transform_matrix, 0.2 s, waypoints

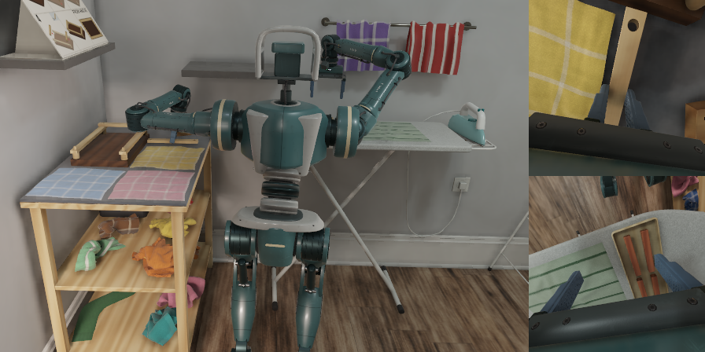R 389 -150 251, 0 0 -100, 0 100 0, 110. L 360 500 29, -3 21 -98, 99 12 0, 25. Base. Camera -1487 -74 660, 92 8 -39, 10 -99 3
right matrix: -1.000 0.000 0.000 0.389 0.000 1.000 0.000 -0.150 0.000 0.000 -1.000 0.251; gripper: 0.110
left matrix: -0.121 0.992 -0.027 0.360 0.969 0.124 0.213 0.500 0.215 -0.001 -0.977 0.029; gripper: 0.025
base: 0.000 0.000 0.000

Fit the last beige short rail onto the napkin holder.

left matrix: -0.128 0.991 -0.036 0.352 0.969 0.133 0.209 0.499 0.212 -0.008 -0.977 0.042; gripper: 0.011
base: 0.001 0.001 0.000
